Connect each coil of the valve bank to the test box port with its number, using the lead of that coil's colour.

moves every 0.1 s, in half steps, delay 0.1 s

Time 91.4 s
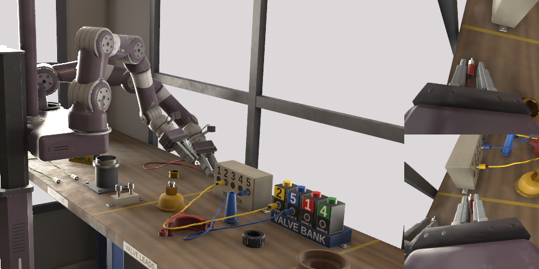C514 R497636722567557452442500419013e441543721 L517658757544567440419500441027e438576778

hold
hold
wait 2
R498494502 L493494503
R497490504 L484480512
R493484507 L472462524
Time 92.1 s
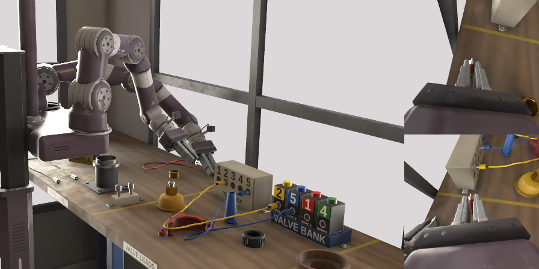C514 R497636722567557452442500419013e440543721 L516657757544567440419500441013e438575778

R490478511 L460446536
R490472513500498500500 L451432545500494500500
R491468517500494500500 L445422554500480500500
R491464521500490500500 L440416560500468502500
R489460523500484500500 L438416560500462502500
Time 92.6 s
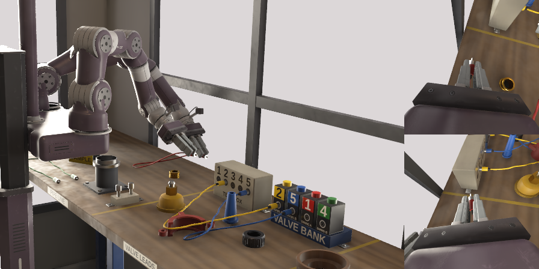C514 R496629726568558455445500417013e438538720 L505641769551566445426501432013e432555784

R488456526500480500500 L438418561500458502500
R487454530500476500500 L438422565500458502500
R487452532500476500500 L435428571500458502500
R486454536500476498500 L430436574500458502500
R484454538500474498500 L426442578500456502500
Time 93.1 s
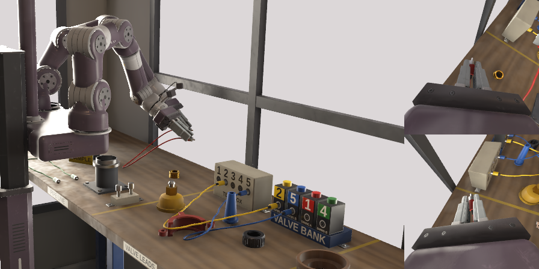C514 R493618734576558469462500407013e432530715 L489621788568567468457500409013e414529786

R484456538500474500500 L423448579500456500500
R484454538500474500500 L421454581500456500500
R482456538500476500500 L419460583502456502500
R482460540502476500500 L419464583502456502500
R484462538502476500500 L418466585500456500500
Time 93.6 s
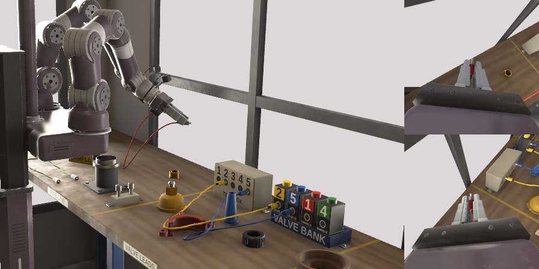C514 R489606745581557488485500401013e426523709 L469608810574567497496500400012e395516785

R484464536500478500500 L414466586500456500500
R485466532500480500500 L412466586500456502500
R486470528500482500500 L415466582502456502500
R488474526500484500500 L417466581502456502500
R491476521500486500500 L424468574500460502500
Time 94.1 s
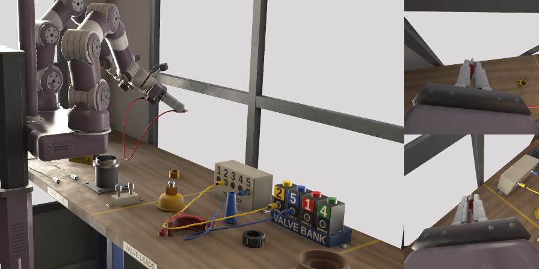C514 R485598755582558503504500400013e423518704 L447600833570567526535500406013e381509783

R491480519502488500500 L433472567500464500500
R492484515502490500500 L446478552502472500500
R494486511500492500500 L458482540502478500500
R495490507500494500500 L472486524500486500500
R498496502 L488492510
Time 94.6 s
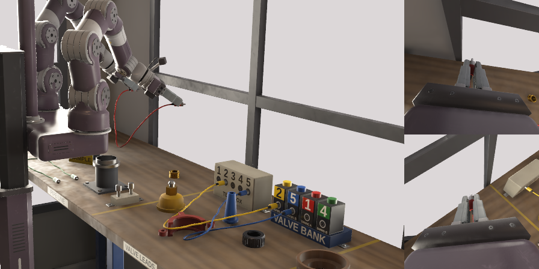C514 R484593759581558511514500401013e422516702 L433595848561567543558500419013e375506781

hold
hold
hold
hold
hold
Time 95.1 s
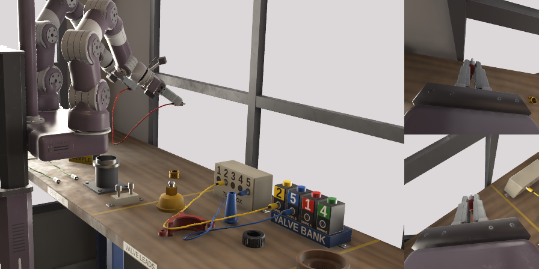C514 R483593760581558512514501401013e422515702 L432594849560567544559500419013e374506781

R501498496 L501498496
hold
L501498496
hold
hold
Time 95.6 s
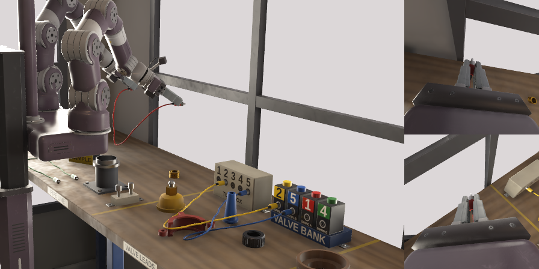C514 R484593759581558512514501401013e422515701 L432594849560567544559500419013e374506781

hold
R498492498e501488504 L498490498e500492498
R498478498e501474504 L498476498e500478498
R498462498e500462502 L498462498e500464498
R499450496e500456498 L498450498e499454496
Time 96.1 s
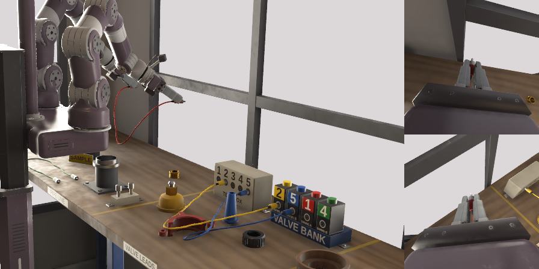C514 R483590760581558512514501401013e422513702 L432591849560567544559499419013e374504781

R501442496e499450496 L500440498e499448494
R500444498e500450498 L501444496e501448496
R498452498e500454500 L499452496e500452498
R498456498e500456502 L500454498e500454500
R500456498e500456500 L500454500e502454500
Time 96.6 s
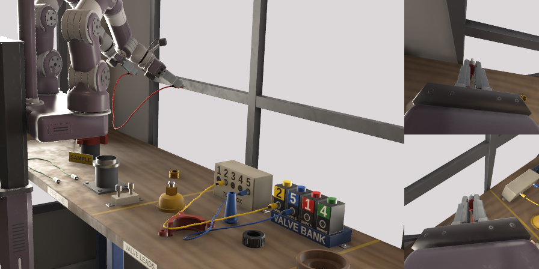C514 R483576759581558512514501401013e422500701 L432577848560567544559500419013e374491780

R500456498e502456502 L500456500e502456502
R500468498e501462506 L498468498e503464505
R498486498 Le503480505
L500496498
R500498498 L500498498
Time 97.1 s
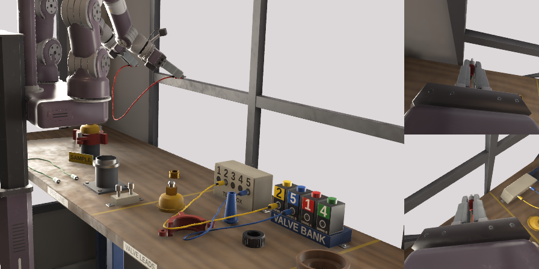C514 R483569759581558512514501401013e423490702 L432570849560567544559499419013e374481781

hold
hold
hold
hold
hold
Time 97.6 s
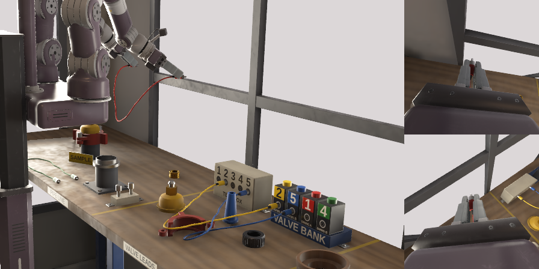C514 R484569759581558512514501401013e422490702 L432570849560567544559499419013e374481781

hold
hold
hold
B495500500
B485500500
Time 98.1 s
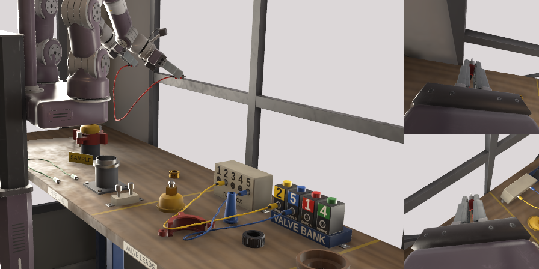C514 R484569759581558512514500401013e422490702 L432570849560567544559499419013e374481781

B473500500
L489492490502498500500 B462500500
B453500500
B445500501
B439500501
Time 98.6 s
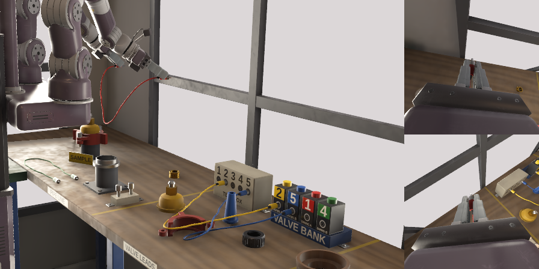C514 R468568748581558512514501401013e409490692 L417569838559567544560500420013e361481771

B436500500
B434500500
B435500500
B436500501
B442500501
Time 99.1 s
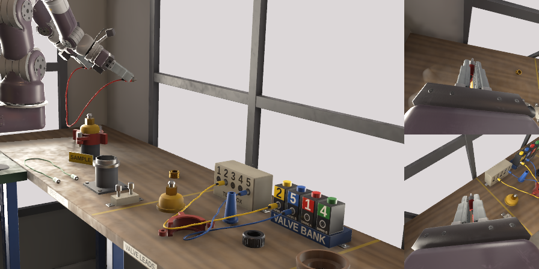C514 R440568729581558512514501401013e382490673 L388569818559567544560500420013e333481751

B447500500
B457500500
B467500500
B477500500
B489500500
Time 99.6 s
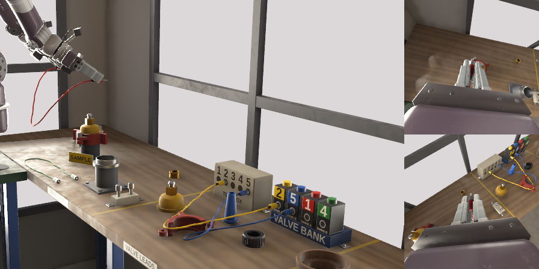C514 R419568714581557512515501401013e361490658 L368569803559567545560500420013e312481736

B498498500
B502494500
B503488500
B503482500
B503477499
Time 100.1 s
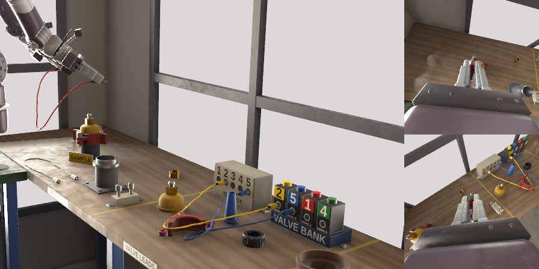C514 R422569713581558512515500401013e360490655 L370570801559567544560500420013e312481733

B505472499
B506467499
B507461499
B507457499
B508452499
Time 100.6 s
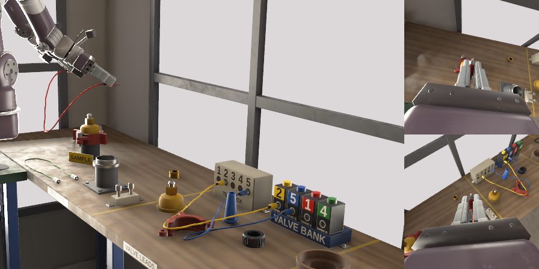C514 R434569699581558512514500401013e372490643 L383570788559567544560500420013e323481721

B509449498
B510445498
B511440498
B511437498
B511434498
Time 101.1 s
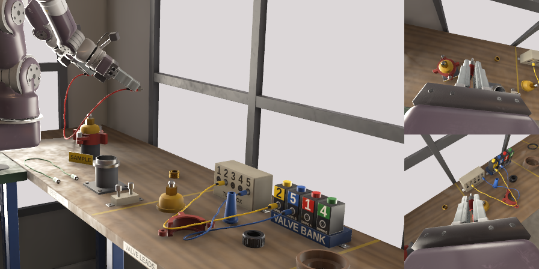C514 R456568677581558511514500401013e392490622 L405570767560567544559500419013e344481701

B512432498
B512431498
B512429498
B513427498
B513426498
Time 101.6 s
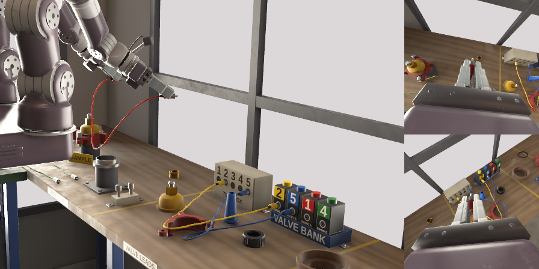C514 R483569649581558511513500401013e418490595 L433570739560567543559500419013e371481674

B513426498
B513427498
B513426498
B513428498
B512429498
